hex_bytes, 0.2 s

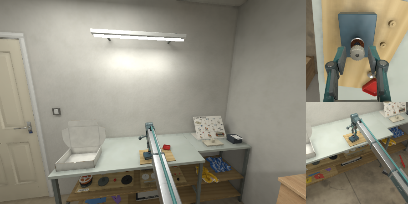R -36 659 1053, 0 100 0, -38 0 92, 40. Base. Camera 765, 0 18 98, 100 0 0

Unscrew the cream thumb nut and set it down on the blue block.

8008007F6800800800FFF800800800
